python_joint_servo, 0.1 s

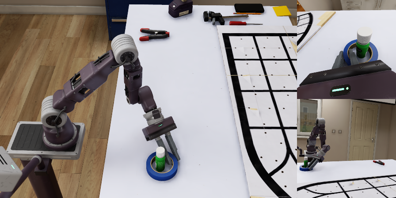R joints -12 44 9 137 -104 58 -1, 517 -53 22, 43 -65 -62, -84 -55 0, 22. Camera 471 -811 1073, -4 71 -70, 100 4 -1
arm.servo_j([-0.206, 0.769, 0.161, 2.398, -1.818, 1.010, -0.012])
arm.gripper.move(0.022)

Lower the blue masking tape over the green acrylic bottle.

arm.servo_j([-0.206, 0.769, 0.161, 2.397, -1.817, 1.010, -0.014])
arm.gripper.move(0.037)
